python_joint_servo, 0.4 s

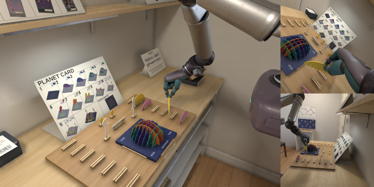R joints -6 68 -44 112 -55 -68 40, 492 -128 168, 9 4 -99, 93 36 10, 0, tips 15 41 124, 16 53 126, 6 44 65, -9 41 58, -21 40 52. Torso joints 886. Base. Camera 151 656 632, 48 -74 -48, -84 -55 1
arm.servo_j([-0.112, 1.195, -0.765, 1.960, -0.967, -1.186, 0.693])
arm.gripper.move(0.000)
arm.move_thumb(0.015, 0.041, 0.124)
arm.move_index(0.016, 0.053, 0.126)
arm.move_middle(0.006, 0.044, 0.065)
arm.move_ring(-0.009, 0.041, 0.058)
arm.move_little(-0.021, 0.040, 0.052)
torso.move(0.886)
base.move(0.000, 0.000, 0.000)

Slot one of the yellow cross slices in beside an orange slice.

arm.servo_j([-0.206, 1.143, -0.815, 1.822, -1.362, -1.359, 0.595])
arm.move_thumb(0.016, 0.049, 0.121)
arm.move_index(0.017, 0.045, 0.123)
arm.move_middle(0.006, 0.045, 0.064)
arm.move_ring(-0.011, 0.042, 0.057)
arm.move_little(-0.022, 0.041, 0.052)
